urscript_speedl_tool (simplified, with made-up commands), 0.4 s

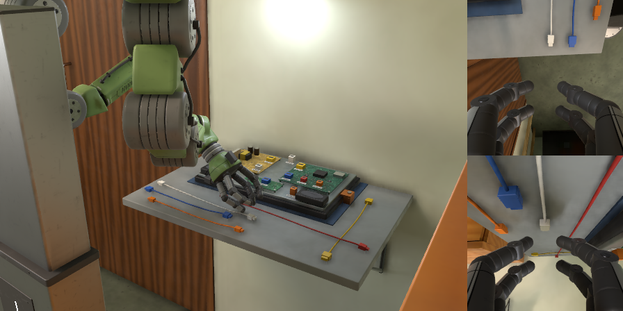R 41 564 1054, 60 65 -46, 61 0 79, 29, tips 18 -22 147, 18 22 147, -18 22 147, -18 -22 147. L -268 464 1308, -14 98 11, -61 0 -79, 29, tips 18 23 147, 18 -23 146, -18 -23 146, -18 23 146. Base. Camera 618, 0 38 93, 100 0 0

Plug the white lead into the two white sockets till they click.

right: speedl(in_tool([0.036, 0.001, 0.036, 0.01, -0.31, 0.00]), a=5)
right: rq_move(196)
right: set_thumb([0.000, 0.000, 0.000])
right: set_index([0.000, 0.000, 0.000])
right: set_middle([0.000, 0.000, 0.000])
right: set_ring([0.000, 0.000, 0.000])
left: speedl(in_tool([-0.001, 0.000, 0.000, 0.00, 0.00, 0.00]), a=5)
left: rq_move(196)
left: set_thumb([0.000, 0.000, 0.000])
left: set_index([0.000, 0.000, 0.000])
left: set_middle([0.000, 0.000, 0.000])
left: set_ring([0.000, 0.000, 0.000])
set_base([0.000, 0.000, 0.000])
